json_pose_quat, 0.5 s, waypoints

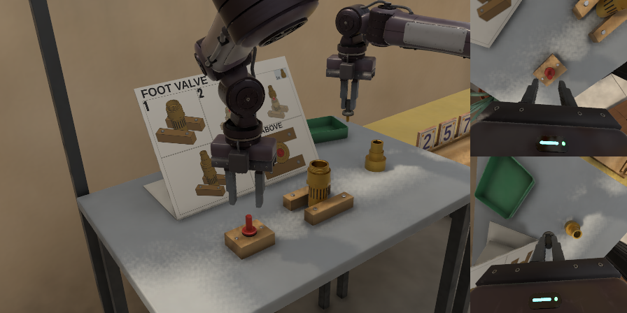R 427 -332 154, 0 1 -100, -100 -6 0, 12. L 471 122 108, 0 0 -100, -96 -27 0, 40. Base. Camera 92 746 552, 48 -76 -44, -86 -52 -5
{"right": {"position": [0.427, -0.332, 0.154], "rotation": [0.001, -0.730, 0.684, 0.003], "gripper": 0.012}, "left": {"position": [0.471, 0.122, 0.108], "rotation": [0.000, -0.796, 0.605, 0.001], "gripper": 0.040}, "base": [0.000, 0.000, 0.000]}

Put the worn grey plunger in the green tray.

{"right": {"position": [0.489, -0.425, 0.135], "rotation": [0.000, -0.729, 0.684, 0.000], "gripper": 0.000}, "left": {"position": [0.470, 0.122, 0.107], "rotation": [0.001, -0.796, 0.605, 0.000]}}
